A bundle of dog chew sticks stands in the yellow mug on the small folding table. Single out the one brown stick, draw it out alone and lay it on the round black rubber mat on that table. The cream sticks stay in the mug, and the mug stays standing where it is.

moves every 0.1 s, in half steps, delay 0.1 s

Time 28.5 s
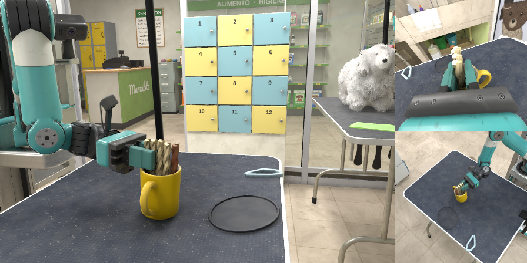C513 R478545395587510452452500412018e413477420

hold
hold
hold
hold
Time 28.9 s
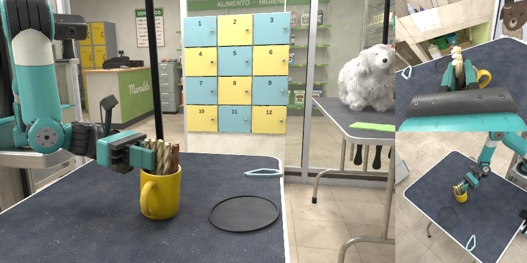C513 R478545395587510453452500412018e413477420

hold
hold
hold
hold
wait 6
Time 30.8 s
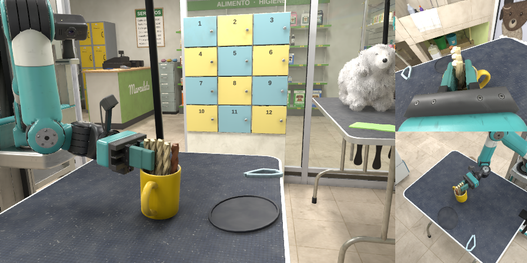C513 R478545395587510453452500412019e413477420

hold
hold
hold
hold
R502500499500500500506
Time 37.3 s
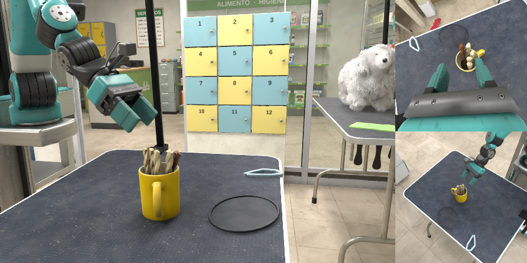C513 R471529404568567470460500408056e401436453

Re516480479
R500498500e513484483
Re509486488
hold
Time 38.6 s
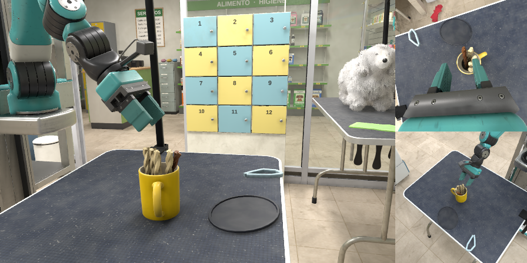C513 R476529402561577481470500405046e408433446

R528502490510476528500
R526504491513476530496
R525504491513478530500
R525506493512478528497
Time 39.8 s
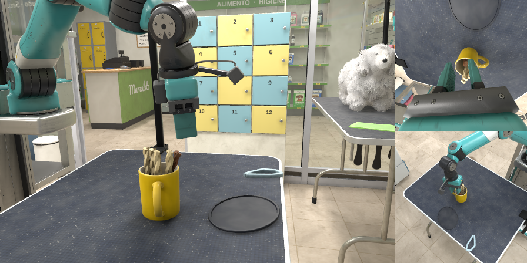C513 R493535397501598521515521403030e435463428

R499546503504492511500
R493542505501496504500
R489530506
R492522503500500500500
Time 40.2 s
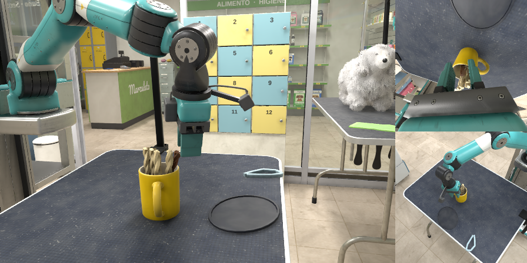C513 R493543397493597523518524405030e438468427

R493516505
R493514505
R496508501
hold
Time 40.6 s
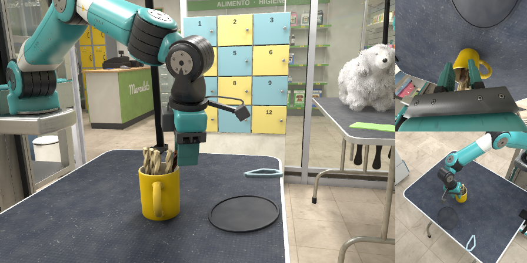C513 R491547398492597523518524405030e438467428

R500500500
hold
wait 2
R500500500500500500482
hold
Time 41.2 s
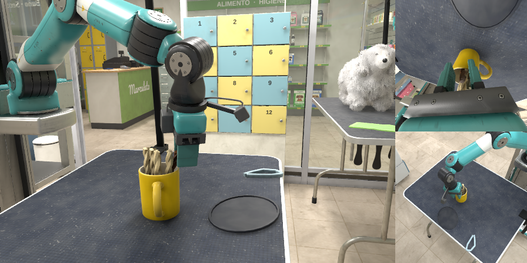C513 R491547398493597523518524405026e438467428

hold
hold
R502496499
R506486498
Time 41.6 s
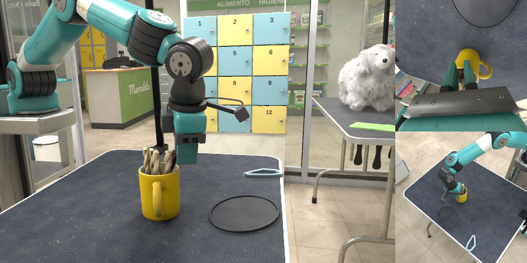C513 R491547398492597523518524405014e438468428

R509474497
R511466496499500498500
R510462499498500494500
R509458501494500489500
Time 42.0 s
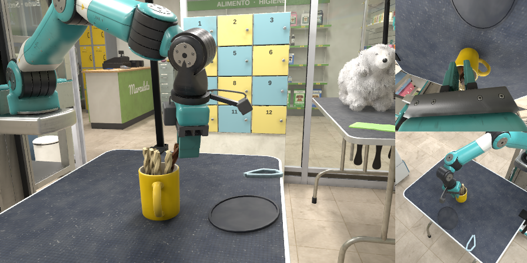C513 R493542397493597523518524405014e437467428

R505452502491500482500
R499448504489500474500
R491442505487500469500
R486440507484500467500
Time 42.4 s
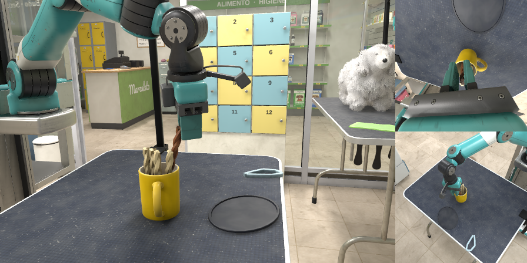C513 R494532398508598517521515403014e430454433

R480432509484500467500
R475422513484500467500
R497428510488500472500
R543442502496500482500
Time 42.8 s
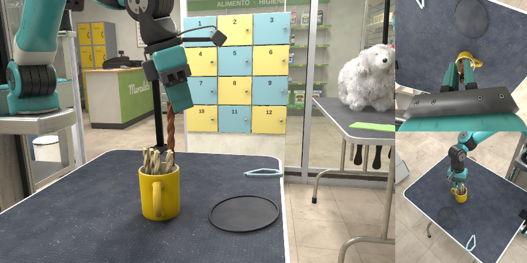C513 R490520400528596507523501403014e420442440

R588472497502502489500
R606494494505504485500
R611516495506504481500
R612530492507504476500
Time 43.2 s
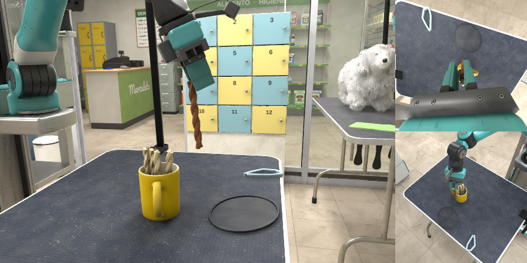C513 R507512399541591506521497402014e428448437

R606544494507504476500
R600558494508506474500
R583570496507506476500
R564580496506504481500
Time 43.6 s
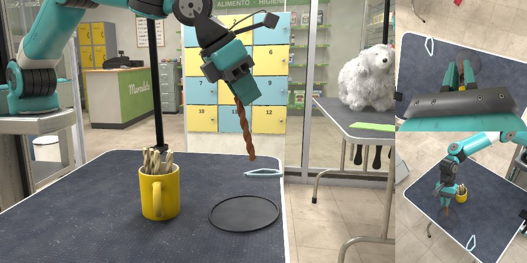C513 R526520399553584509518499402014e436460433

R542578498505502485500
R523562500503502490500
R511540500
R503518501499500498500
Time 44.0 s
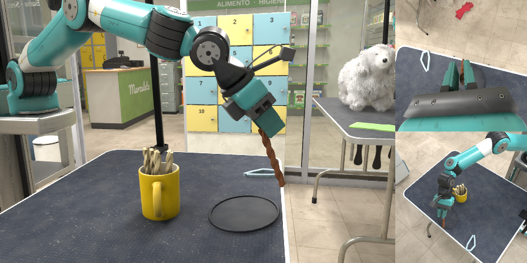C513 R535534398562578510516501401014e442472429

hold
hold
hold
R492518496
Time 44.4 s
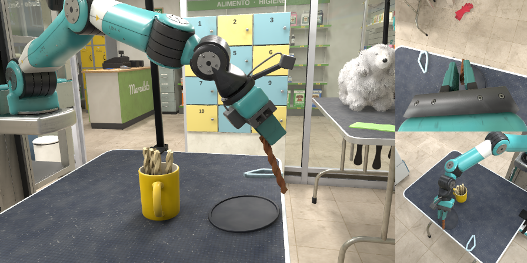C513 R536537398563577510516500401014e443473429

R481536494
R462542490500500506500
R450532490498500513500
R441532489497500520500
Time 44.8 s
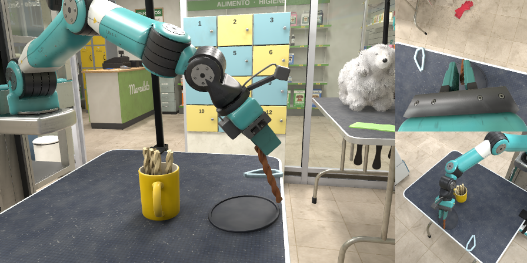C513 R531543397561579510516500401014e441472428

R440536492497500527500
R442546493495500529500
R447550493495500529500
R451556494496500531500
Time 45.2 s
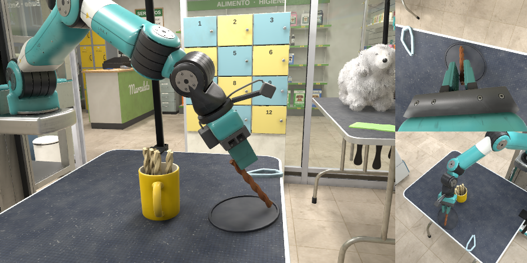C513 R520549395549587508516500401015e440469428

R460560495496500531500
R471560497495500529500
R480556498495500527500
R487548498497500520500
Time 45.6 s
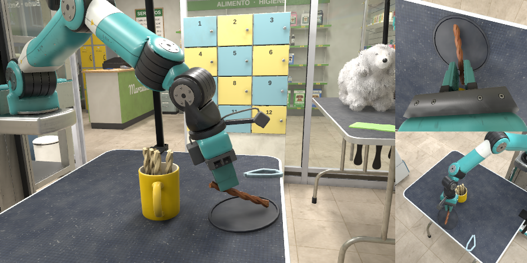C513 R511561394530595505515501401014e442473428

R492536501497500516500
R496528499498500513500
R498522501498500511500
R497518499499500509500
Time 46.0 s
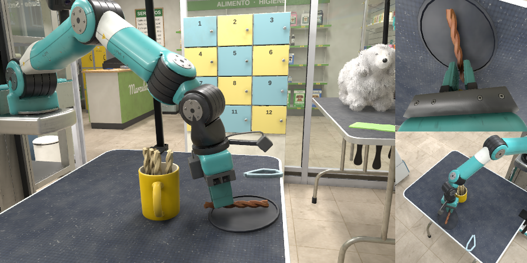C513 R509569393516599503515501401015e446480429

R498514501499500509500
R500510500
hold
hold
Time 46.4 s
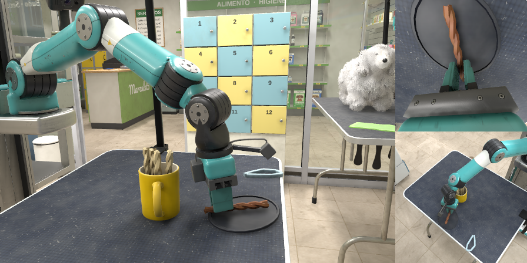C513 R509571393512599502515500401015e448482430

hold
R504500501
R509496501
R513496502
R515496501
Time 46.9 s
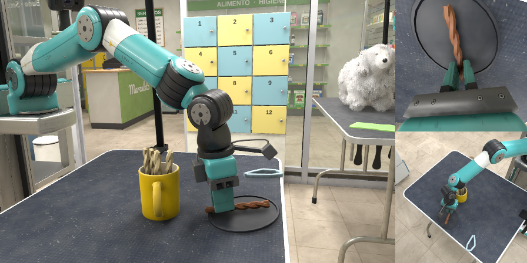C513 R510571394512599502515501401014e448482430

R511500502
R507502502
hold
R500502500500500500520
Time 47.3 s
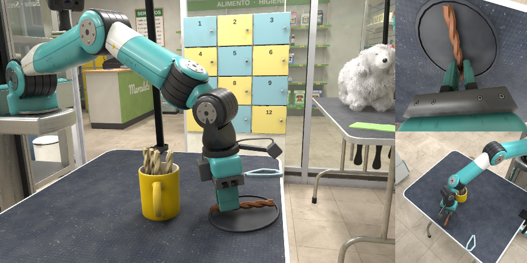C513 R512571394512599502515501401014e449484430

hold
hold
hold
R500496500
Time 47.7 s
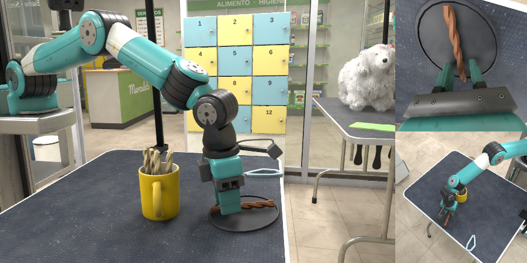C513 R512571394512599502515501401034e449484430

R501476502
R503452501500500500511
R504422501
R504402501500500500515
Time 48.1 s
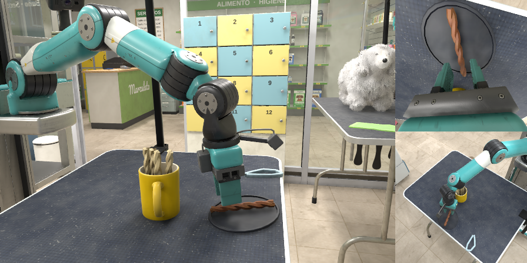C513 R512564394512599502515500401045e448481431

R502390499499500498500
R497392499500500494500
R485400499502500482500
R471412502505500471504
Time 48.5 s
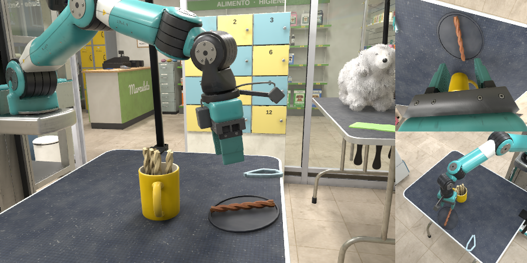C513 R512541394517598502515500401052e442466433

R458424500506500464500
R454444501508500463500
R445460500508500461500
R441470502506500462503
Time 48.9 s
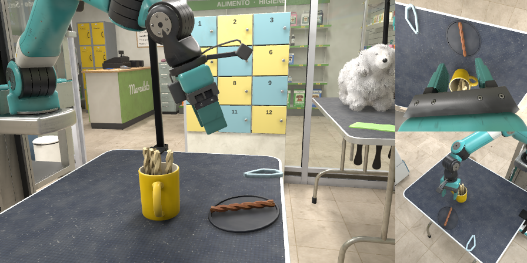C513 R504528394539592506515500401056e430453433

R437480501506500462500
R437488501506500464500
R432496501506500464500
R432500501506500464504
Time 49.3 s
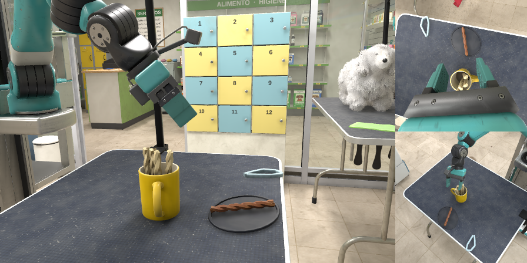C513 R489525394564576510515500401059e413443432

R428506500506500464500
R430510501505500466500
R441512502504500475500
R458510502503500484500
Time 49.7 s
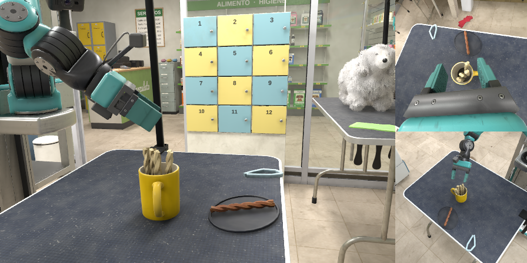C513 R476526394580559512515500401063e403444425

R477506500
hold
hold
R501500502
hold
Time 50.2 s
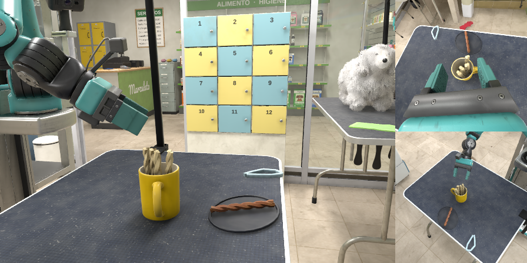C513 R472527394582556512515500401063e401444424

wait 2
R491480499499502504503
R480458497499506509506
R470436494499510515500
R468432492500514517500
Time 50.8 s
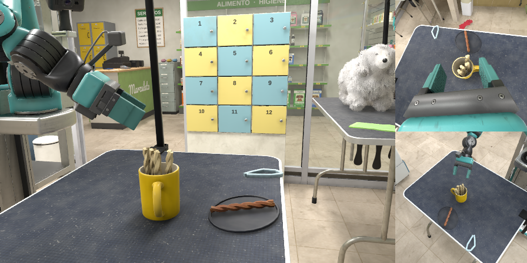C513 R471523394580559511513500401069e400441427

R471438495499512515500
R478456497500508511500
R490476497
hold
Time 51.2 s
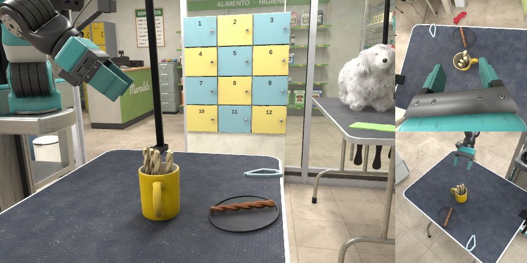C513 R465510393574567504505501400069e395432439

hold
hold
hold
hold
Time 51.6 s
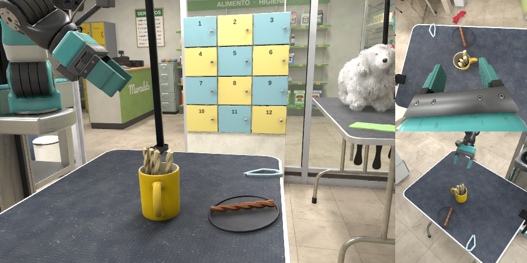C513 R465510393574567504505501400069e395432439

hold
hold
hold
hold
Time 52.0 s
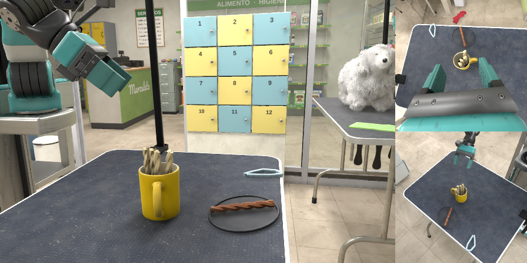C513 R465510393574567504505501400069e395433439

hold
hold
hold
hold
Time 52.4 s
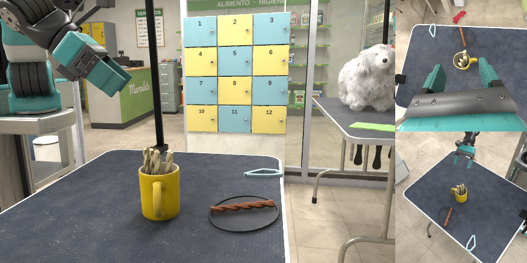C513 R465510393574567504505501400069e395433439

done
